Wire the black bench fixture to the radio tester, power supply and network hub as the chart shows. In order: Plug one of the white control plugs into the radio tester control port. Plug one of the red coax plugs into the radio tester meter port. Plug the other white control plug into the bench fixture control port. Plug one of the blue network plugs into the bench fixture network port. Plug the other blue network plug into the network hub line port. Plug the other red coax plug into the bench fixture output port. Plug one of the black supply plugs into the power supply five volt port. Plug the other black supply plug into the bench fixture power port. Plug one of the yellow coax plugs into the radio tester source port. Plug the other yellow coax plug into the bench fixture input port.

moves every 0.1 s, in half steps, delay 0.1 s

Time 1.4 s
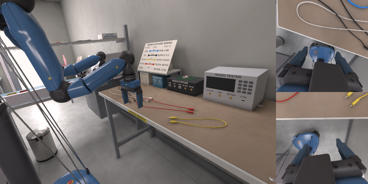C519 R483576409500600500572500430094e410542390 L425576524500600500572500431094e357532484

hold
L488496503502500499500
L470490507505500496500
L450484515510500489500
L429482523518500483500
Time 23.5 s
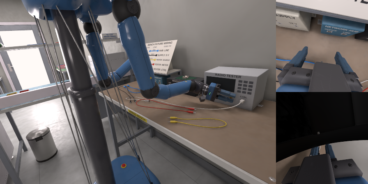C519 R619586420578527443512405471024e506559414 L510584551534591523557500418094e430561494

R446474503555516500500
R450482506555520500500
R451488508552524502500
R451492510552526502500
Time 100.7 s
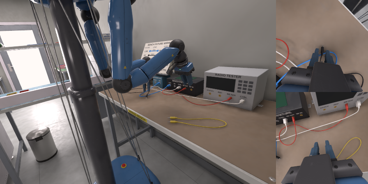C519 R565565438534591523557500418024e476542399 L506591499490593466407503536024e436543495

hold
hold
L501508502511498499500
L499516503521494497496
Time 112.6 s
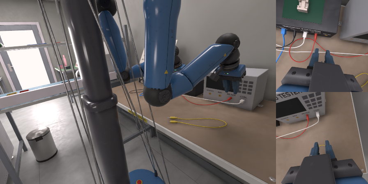C519 R598565395534591523556500417024e509542357 L568573474533591523556500417024e472543452

hold
hold
hold
hold
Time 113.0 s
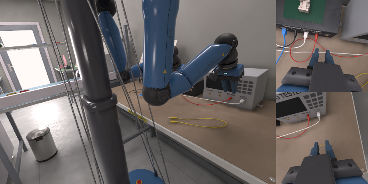C519 R598565395534591523556500417024e509542357 L568573475533591523556500417024e472543452

hold
R499498503
R496502502500498500500
R482512504496492502500
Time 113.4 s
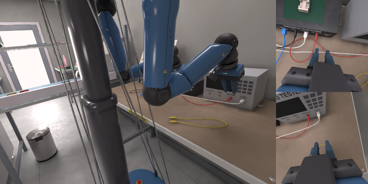C519 R598565395534591523556500417024e509542357 L568573475533591523556500417024e472543452

R468522506492482502500
R456524510488466503500
R450524515485454505500
R450522515483450506500
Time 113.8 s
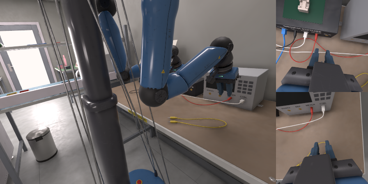C519 R592569397529593522568496427024e505541354 L568573475533591523556500417024e472543452

R452518511485448505500
R459514511487446506500
R460514510487446506500
R460512510490446507500
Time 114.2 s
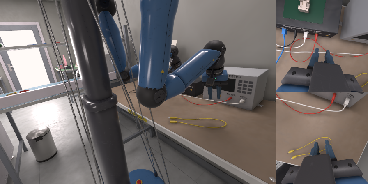C519 R581573400517597520591492460024e504541352 L568573475533591523556500417024e472543452

R460512510491444509500
R460512510493444508500
R460512510494446507500
R462510509497446508500
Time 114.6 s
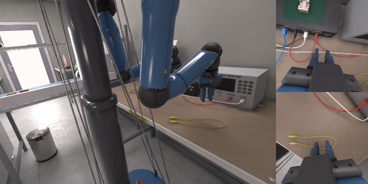C519 R572576402504598517600496503024e505541351 L568573475533591523556500417024e472543452

R464510508500446509500
R462510509500444509500
R460510510502444510500
R461510512504446509500
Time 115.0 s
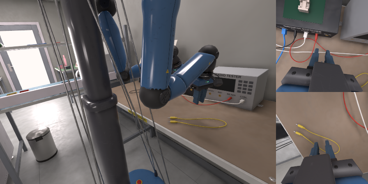C519 R563579404491599514590502545024e506541350 L568573475533591523556500417024e472543452

R459512511506446508500
R457512512511446508500
R455514512513446509500
R453516513513446509500
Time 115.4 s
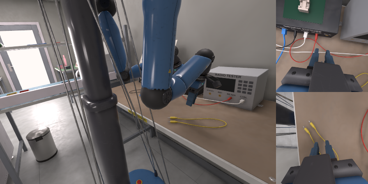C519 R554582406479597512563504578024e507541348 L568573475533591523556500417024e472543452

R449518513511448510500
R442524514508458512500
R439528516505470511500
R451526512503484505500
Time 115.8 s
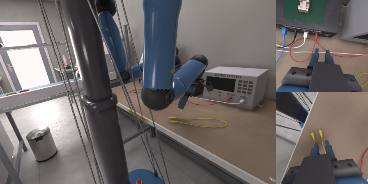C519 R542586409467594509528501596024e508541346 L568573475533591523556500417024e472543452

R469522508
R486512504
R496502502
hold
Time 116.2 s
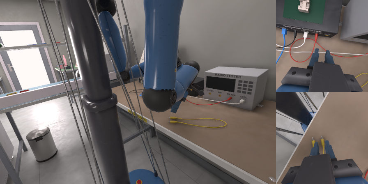C519 R535591411464593508521500598024e508540343 L568573475533591523556500417024e472543452

hold
R500516500
R502532499
R502538499501502502500
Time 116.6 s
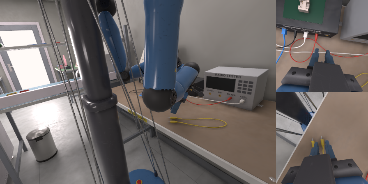C519 R535594411464593508522500598024e508540342 L568573475533591523556500417024e472543452

R500538500
R500532500
R500524500499500498476
R500512500
